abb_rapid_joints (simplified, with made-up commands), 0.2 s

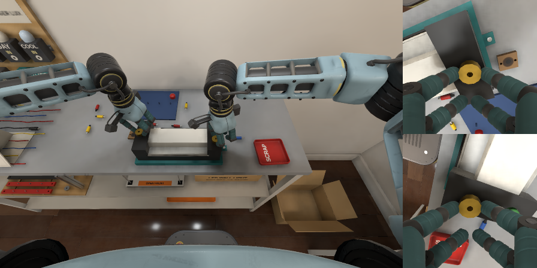R joints 99 25 -103 106 -88 84 -121, 425 -63 916, 4 -10 -99, 94 35 0, 21, tips 19 -18 131, 19 19 131, -19 11 129, -19 -10 129. L joints 98 55 -104 112 -92 77 126, 464 202 915, 10 -3 -99, 35 93 0, 21, tips 19 18 130, 19 -18 131, -19 -10 128, -19 9 128. Torso joints 670. Base. Head 0 55. Camera 126 1 1359, 57 0 -82, 0 -100 0
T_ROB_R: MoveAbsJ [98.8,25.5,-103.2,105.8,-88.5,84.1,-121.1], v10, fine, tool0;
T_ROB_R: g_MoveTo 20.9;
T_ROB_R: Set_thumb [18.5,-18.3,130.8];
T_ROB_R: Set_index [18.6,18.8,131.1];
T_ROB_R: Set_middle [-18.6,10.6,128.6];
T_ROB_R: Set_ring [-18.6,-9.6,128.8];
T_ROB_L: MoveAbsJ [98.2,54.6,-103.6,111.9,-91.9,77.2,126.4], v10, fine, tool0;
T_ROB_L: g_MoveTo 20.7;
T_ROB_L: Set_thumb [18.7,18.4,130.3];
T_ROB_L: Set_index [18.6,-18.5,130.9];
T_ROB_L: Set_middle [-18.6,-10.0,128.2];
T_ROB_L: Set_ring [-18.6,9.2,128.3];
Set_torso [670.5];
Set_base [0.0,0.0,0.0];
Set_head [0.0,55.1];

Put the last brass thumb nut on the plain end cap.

T_ROB_R: MoveAbsJ [98.3,25.2,-102.8,104.9,-85.5,85.5,-91.5], v40, fine, tool0;
T_ROB_R: g_MoveTo 5.7;
T_ROB_R: Set_thumb [18.6,-14.2,129.8];
T_ROB_R: Set_index [18.6,10.4,128.8];
T_ROB_R: Set_middle [-18.6,11.6,128.9];
T_ROB_R: Set_ring [-18.6,-10.4,129.1];
T_ROB_L: MoveAbsJ [96.9,55.2,-102.2,111.7,-89.3,76.5,95.4], v40, fine, tool0;
T_ROB_L: g_MoveTo 5.8;
T_ROB_L: Set_thumb [18.7,12.0,128.3];
T_ROB_L: Set_index [18.6,-8.3,127.8];
T_ROB_L: Set_middle [-18.6,-8.4,127.2];
T_ROB_L: Set_ring [-18.6,7.6,127.2];
Set_base [-0.2,0.0,0.0];
